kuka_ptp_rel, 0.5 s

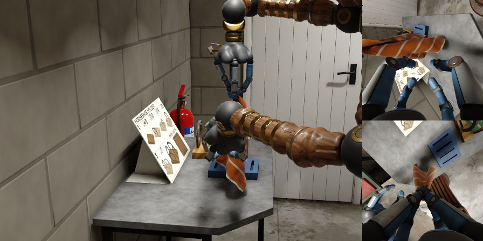R joints 37 96 -89 129 95 -87 -98, 494 -63 383, 0 0 -100, -99 -17 0, 3, tips 0 -7 182, 8 4 183, 0 16 179, -12 0 182. L joints 82 62 -112 127 90 -46 0, 509 98 236, 14 -81 -57, -76 27 -58, 58, tips 0 39 179, 38 0 179, 0 -39 179, -39 0 179. Torso joints 480. Base. Camera 364 1432 682, 20 -94 -26, -98 -20 -3

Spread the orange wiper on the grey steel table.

R: PTP_REL {A1 -2.86, A2 -0.65, A3 -0.72, A4 -8.46, A5 -0.72, A6 -0.36, A7 -8.18}
R: GRIP(0.0)
R: SET_thumb({thumb_x 0.0, thumb_y 1.2, thumb_z -0.6})
R: SET_index({index_x -0.9, index_y 0.5, index_z -1.0})
L: PTP_REL {A1 0.07, A2 -0.14, A3 -0.23, A4 -0.19, A5 -0.04, A6 0.07, A7 -0.28}
L: GRIP(57.5)
SET_torso({t1 2.4})
